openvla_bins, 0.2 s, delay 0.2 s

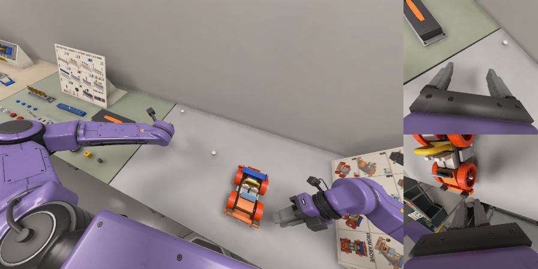R 243 265 476, -58 59 56, 80 54 26, 19. L -192 -22 732, -25 -9 96, 94 -27 21, 78. Base. Camera 1521, 0 -62 -79

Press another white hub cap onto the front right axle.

131 133 140 191 91 121 0 128 128 128 128 128 128 210 128 128 128
